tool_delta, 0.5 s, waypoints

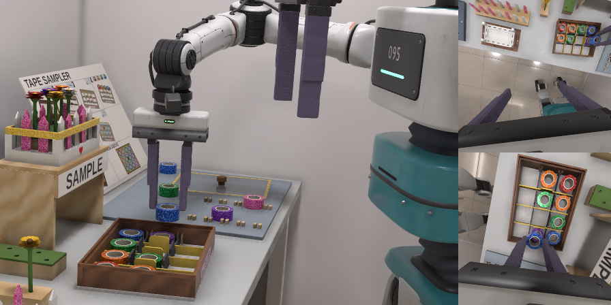R -86 367 1228, 1 100 0, -100 1 6, 42. L 92 121 897, 0 100 0, -14 0 99, 128. Camera 458, 1 21 98, 100 -6 0

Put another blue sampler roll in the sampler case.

R560510510499500505494 L500500500500500500500
